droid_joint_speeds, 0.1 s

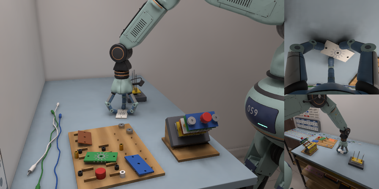R joints 30 61 76 4 40 -104, 517 -302 5, 0 1 -100, 32 95 1, 44, tips 0 -29 134, 27 14 134, -28 14 134. Torso joints 320. Base. Camera 708 654 405, -26 -91 -32, -96 28 0

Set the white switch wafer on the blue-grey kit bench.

[0.00, 0.00, 0.00, 0.00, 0.00, 0.00, 0.79, 0.000, -0.020, 0.010, 0.070, 0.010, 0.030, -0.070, 0.020, 0.030, 0.000, 0.000, 0.000, 0.00]
